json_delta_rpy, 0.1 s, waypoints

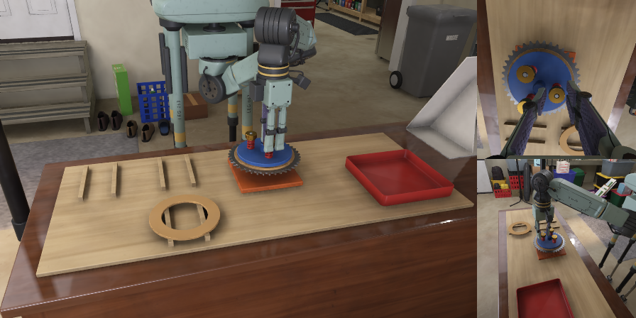R 778 5 123, 0 0 -100, 99 10 0, 34. Base. Camera 1520 -257 520, -84 21 -50, 24 97 1

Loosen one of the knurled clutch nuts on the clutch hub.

{"arm": {"position": {"x": 0.0, "y": -0.3, "z": 0.3}, "rotation": {"roll": 0.0, "pitch": 0.0, "yaw": -30.5}}, "base": {"forward": 0.4, "left": 0.7, "turn_left": 0.0}}
